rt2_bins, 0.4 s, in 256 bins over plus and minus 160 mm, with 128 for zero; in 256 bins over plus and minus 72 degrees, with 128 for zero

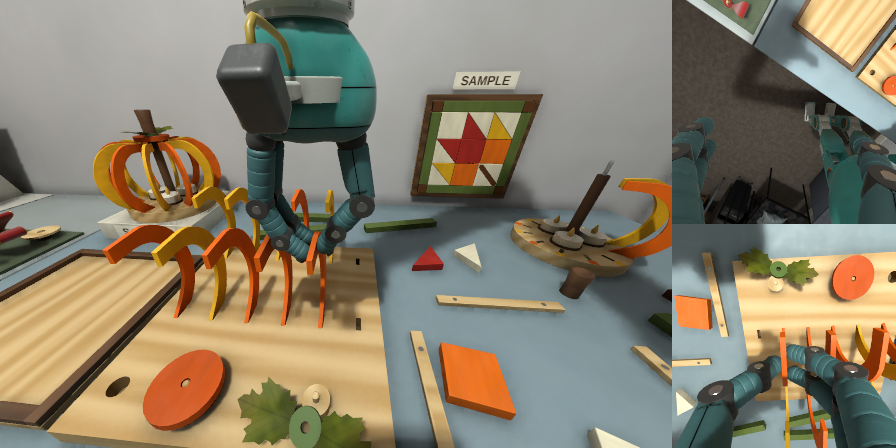R 355 -95 125, 5 -3 -100, 50 87 0, 2, tips 0 -10 146, 12 9 147, -12 9 147. L 299 371 316, 0 0 -100, 0 -100 0, 126, tips 0 75 145, 12 -74 147, -12 -74 147. Base. Head -25 29. Camera 190 -39 234, 79 -37 -48, -43 -90 0

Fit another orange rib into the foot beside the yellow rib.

0 128 128 145 128 128 128 255 128 137 123 128 121 125 128 120 125 128 128 128 128 128 128 0 128 128 128 128 128 128 128 128 128 128 128 128 128 128
